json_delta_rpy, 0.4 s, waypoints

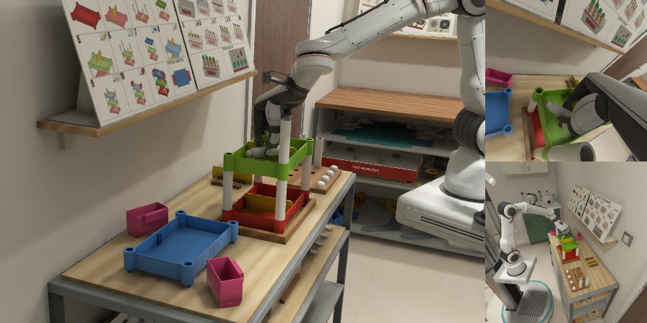R 456 416 237, 3 10 -99, 94 -33 -1, 8, tips 21 46 177, 22 88 179, 9 64 89, -14 60 79, -31 60 72. Base. Camera -497 1471 667, 66 -68 -31, -71 -71 3

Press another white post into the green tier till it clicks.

{"arm": {"position": {"x": 0.9, "y": 0.5, "z": 14.6}, "grip": 0.00, "thumb": {"thumb_x": 0.9, "thumb_y": 11.5, "thumb_z": -2.9}, "index": {"index_x": 1.6, "index_y": -11.3, "index_z": -3.4}, "middle": {"middle_x": -0.1, "middle_y": 0.0, "middle_z": -0.1}, "ring": {"ring_x": -0.2, "ring_y": 0.3, "ring_z": -0.4}, "little": {"little_x": 0.5, "little_y": 0.0, "little_z": 0.0}}, "base": {"forward": -0.1, "left": -0.2, "turn_left": 0.0}}
